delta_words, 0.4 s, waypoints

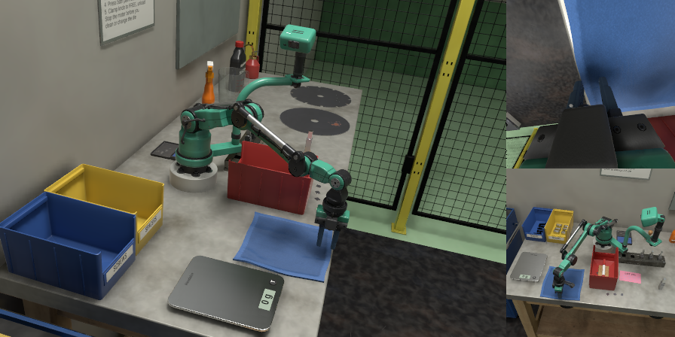R 248 680 918, -1 100 0, -97 -1 24, 24. Camera 1595, 4 47 88, 100 -10 0

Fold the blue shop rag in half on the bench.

R right 12 down 9 near 3 tipright 1
